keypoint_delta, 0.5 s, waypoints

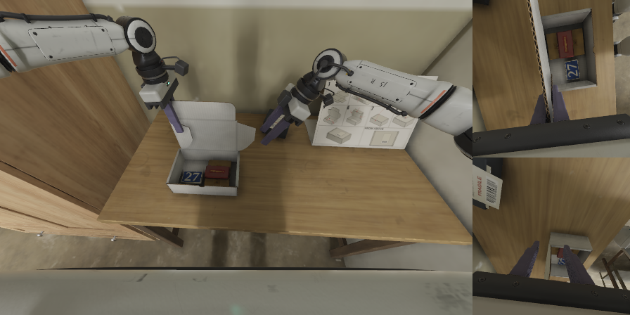R 100 393 401, -47 88 0, -5 -2 -100, 55. L -193 368 410, 8 100 -1, -6 0 -100, 7. Base. Head 0 53. Camera 561, 0 80 61, 100 0 0

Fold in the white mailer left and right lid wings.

R483506527464479496467475496 L500501500500500508499500494 B500500500
